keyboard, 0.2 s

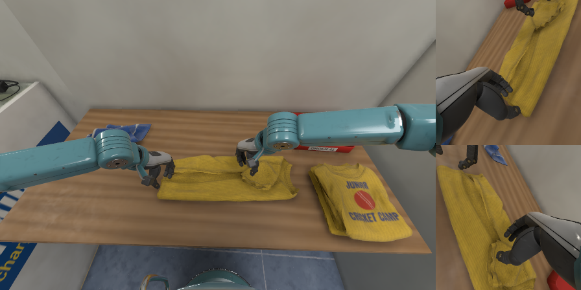R 97 490 314, 9 98 -20, -47 22 86, 37, tips 15 21 124, 21 73 125, 4 72 125. L -178 510 279, -8 97 -21, -45 -22 -86, 36, tips 15 -21 124, 21 -73 125, 4 -72 125. Base. Head 0 50. Camera 581, 0 77 64, 100 0 0

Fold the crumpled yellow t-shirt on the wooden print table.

R> a23 r1 w18 i2 q8 j1 x1 L> d1 r1 s2 i1 e6 l1 x1
